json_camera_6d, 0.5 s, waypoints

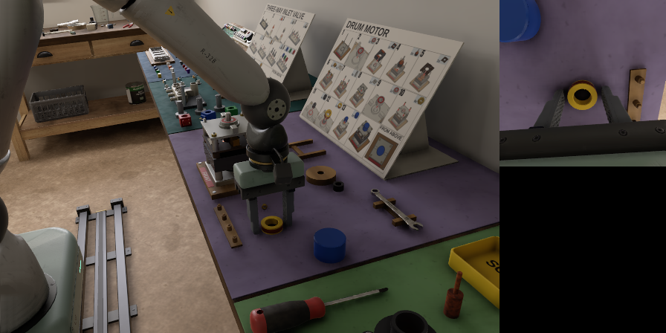R 39 100 736, 7 89 46, -95 20 -24, 51. Camera 442, -7 -89 -46
{"arm": {"position": [0.039, 0.100, 0.736], "rotation": [0.303, 0.422, -0.854, -0.951, 0.195, -0.240], "gripper": 0.051}}

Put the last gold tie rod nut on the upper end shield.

{"arm": {"position": [0.031, 0.055, 0.751], "rotation": [0.770, 0.247, -0.588, -0.634, 0.394, -0.665], "gripper": 0.051}}
